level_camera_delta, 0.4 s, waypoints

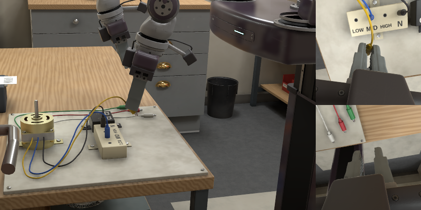R -72 330 1279, 32 94 9, -25 0 97, 22. L -41 344 978, -25 97 1, 7 1 100, 10. Base. Camera 459, 1 33 94, 100 -4 0

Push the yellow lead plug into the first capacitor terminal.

R500500500 L444521598503497557490 B500500500
